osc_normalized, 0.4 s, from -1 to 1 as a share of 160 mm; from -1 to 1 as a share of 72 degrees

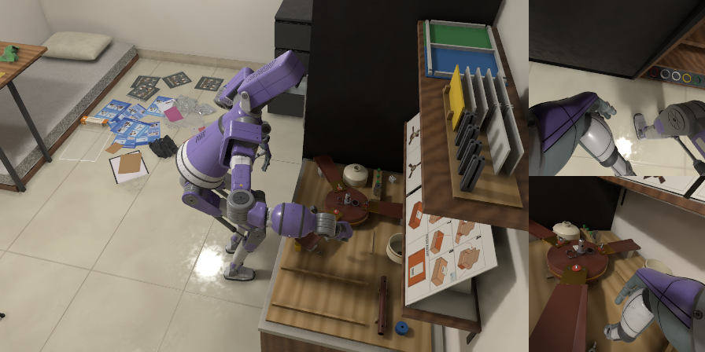R 421 -487 891, -14 21 -97, 94 33 -7, 24, tips 15 20 124, 15 74 125, 7 44 74, -10 40 66. L 122 312 519, -59 -53 -61, -65 -12 75, 96, tips 15 12 123, 21 -106 124, 4 -106 125, -13 -107 122. Base. Camera 157 -1440 2181, 0 71 -71, 100 -1 -1

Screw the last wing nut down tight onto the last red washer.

[-0.165, -0.150, -0.208, 0.171, 0.024, 0.012, 0.51, 0.000, 0.000, 0.000, 0.000, 0.000, 0.000, 0.000, 0.000, 0.000, 0.000, 0.000, 0.000, 0.000, 0.000, 0.000, 0.000, 0.000, 0.000, -1.00, 0.000, 0.000, 0.000, 0.000, 0.000, 0.000, 0.000, 0.000, 0.000, 0.000, 0.000, 0.000, 0.000, 0.000, 0.000]
